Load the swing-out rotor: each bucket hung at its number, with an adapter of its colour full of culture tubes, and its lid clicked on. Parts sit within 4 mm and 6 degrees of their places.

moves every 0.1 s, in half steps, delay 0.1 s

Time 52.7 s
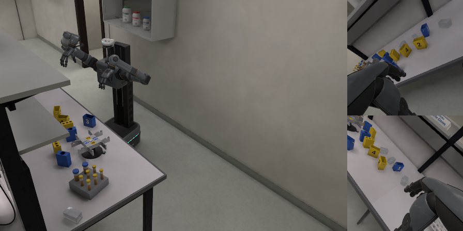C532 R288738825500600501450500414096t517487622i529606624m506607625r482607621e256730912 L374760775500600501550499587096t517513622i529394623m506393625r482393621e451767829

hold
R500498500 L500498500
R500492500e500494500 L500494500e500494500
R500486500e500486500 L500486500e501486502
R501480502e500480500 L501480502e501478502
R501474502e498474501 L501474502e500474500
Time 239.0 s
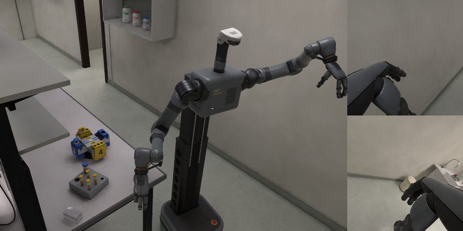C532 R470762478497600499493499400047t516515623i526578625m506579625r487540566e494734586 L700646541499600501457499590096t517513622i529394623m506393625r482393621e697652641

B552495418
B553495417
B553494418
B553495419
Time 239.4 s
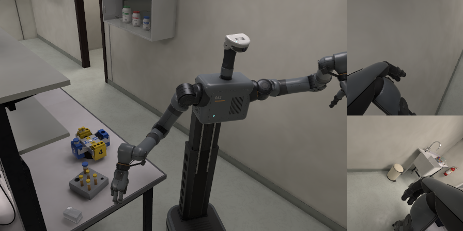C532 R444762486497600500468499405047t516515623i526578625m506579625r487540566e495734585 L683646488500600501482499598096t517513622i529394623m506393625r482393621e706652586

B551495423
B550495425
B548495426
B546496431
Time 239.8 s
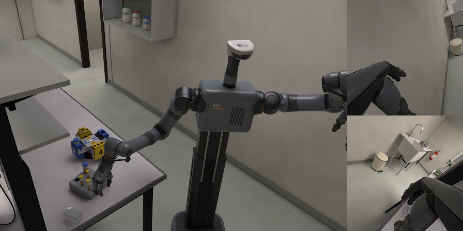C532 R423762499497600501446499416047t516515623i526578625m506579625r487540566e496734583 L655646444500600501506499600096t517513622i529394623m506393625r482393621e701652532

B544496435
B541496438
R500500500 B538496442
B534497450
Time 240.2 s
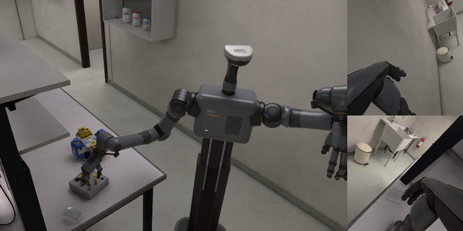C532 R410762511498600501432499427047t516515623i526578625m506579625r487540566e496734581 L628646416500600501523499597096t517513622i529394623m506393625r482393621e686652490

B531497457
B527498463
R501498502 L504498505 B523498470
B518498478
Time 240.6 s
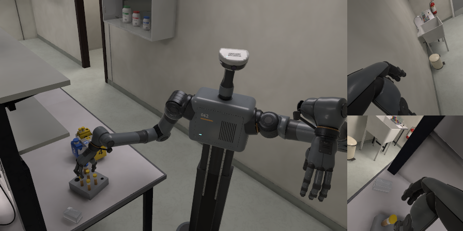C532 R401763522498600501423499436047t516515623i526578625m506579625r487540566e496734579 L605646399501600501536499593096t517513622i529394623m506393625r482393621e672652464

R503498501 L506498505 B513499483
R503498501500498500500 L506498505 B509499489
L506498506 B505499494
hold
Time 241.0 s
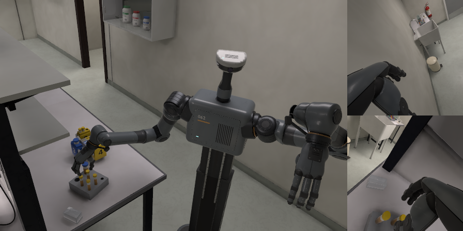C532 R398763524498600502421499439047t516515623i526578625m506579625r487540566e495734578 L598646394501600501540499592096t517513622i529394623m506393625r482393621e668652456

hold
hold
hold
hold
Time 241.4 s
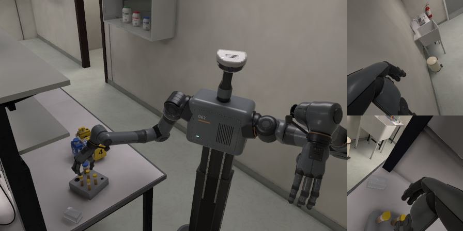C532 R398762525498600502421499439047t516515623i526578625m506579625r487540566e495734578 L598645394500600501539499592096t517513622i529394623m506393625r482393621e668652457

hold
hold
R502500499
hold
